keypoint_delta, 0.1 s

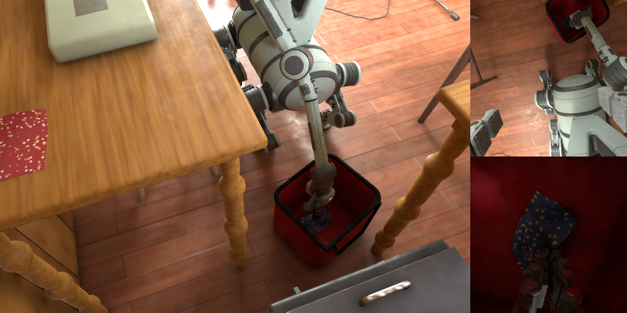R 240 1222 604, 4 100 -4, -64 5 77, 2. L 371 469 826, 0 100 0, -94 0 -33, 116. Camera 1276, -4 82 57, 100 4 0

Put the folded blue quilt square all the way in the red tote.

R493514510494500506500499499 L500500500
